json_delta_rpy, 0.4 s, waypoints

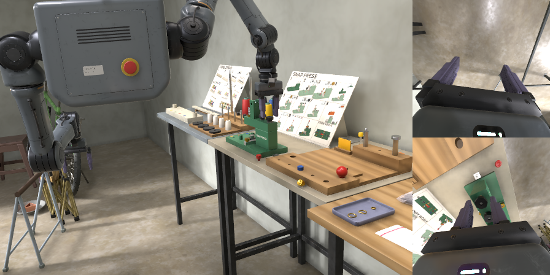R 215 -547 960, 1 -1 -100, 2 100 -1, 40. L 469 221 759, 0 0 -100, 0 100 0, 94. Base. Camera -1126 -71 1268, 95 -16 -26, -19 -98 -7

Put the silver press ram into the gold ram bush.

{"right": {"position": {"x": -98.2, "y": -97.6, "z": 17.6}, "rotation": {"roll": -1.3, "pitch": 2.3, "yaw": 25.8}, "grip": 0.46}, "left": {"position": {"x": 0.0, "y": -0.1, "z": 0.0}}, "base": {"forward": -0.1, "left": 0.0, "turn_left": 0.0}}
